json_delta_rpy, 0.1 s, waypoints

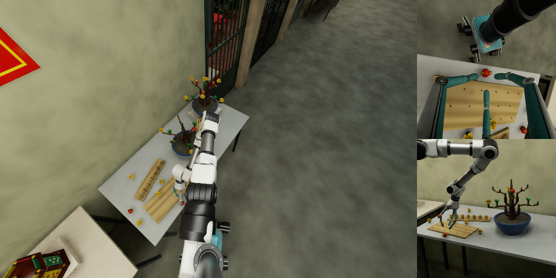R 203 -278 86, 3 35 -93, 73 63 26, 44, tips 0 -28 200, 24 14 199, -24 14 199. Base. Head -83 58. Camera -20 -81 1256, 6 -52 -85, -99 -12 0

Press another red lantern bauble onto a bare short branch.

{"arm": {"position": {"x": 0.4, "y": 5.8, "z": -18.5}, "rotation": {"roll": 0.2, "pitch": 0.8, "yaw": 2.8}, "thumb": {"thumb_x": 0.0, "thumb_y": 0.6, "thumb_z": -1.0}, "index": {"index_x": -0.2, "index_y": -0.2, "index_z": -0.1}, "middle": {"middle_x": 0.5, "middle_y": -0.8, "middle_z": 0.1}}, "base": {"forward": 0.0, "left": -0.1, "turn_left": 0.0}, "head": {"pan": 0.1, "tilt": 0.0}}
